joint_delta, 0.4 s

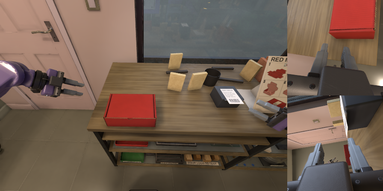R joints 83 95 70 75 41 -81 -4, 490 -532 887, 71 70 0, 0 0 -100, 50. L joints 92 83 101 108 -36 -73 -61, 517 280 976, 37 -65 -66, -86 2 -50, 30. Torso joints 621. Base. Head 0 46. Camera 131 0 1338, 69 0 -72, 0 -100 0

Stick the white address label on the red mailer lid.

R494486488499514508477496 L500500500500500500500500 B500500500 E500500
